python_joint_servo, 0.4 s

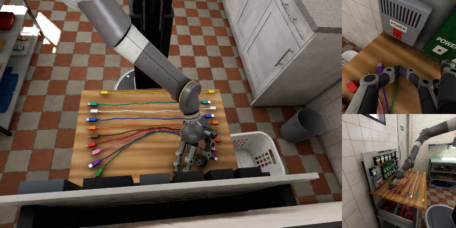R joints 38 93 47 101 20 -42 17, 698 114 840, 66 24 -71, 41 -91 7, 0, tips 0 -10 175, 30 107 170, 0 7 177, -30 107 170. Torso joints 968. Camera 863 -119 1565, -45 17 -88, 15 98 11
arm.servo_j([0.662, 1.631, 0.817, 1.767, 0.346, -0.729, 0.289])
arm.gripper.move(0.000)
arm.move_thumb(0.000, -0.010, 0.175)
arm.move_index(0.030, 0.107, 0.170)
arm.move_middle(0.000, 0.007, 0.177)
arm.move_ring(-0.030, 0.107, 0.170)
torso.move(0.968)

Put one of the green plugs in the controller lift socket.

arm.servo_j([0.736, 1.547, 0.804, 1.855, 0.349, -0.624, 0.292])
arm.gripper.move(0.024)
arm.move_thumb(0.000, -0.024, 0.176)
arm.move_index(0.030, 0.125, 0.157)
arm.move_middle(0.000, 0.023, 0.178)
arm.move_ring(-0.030, 0.125, 0.157)
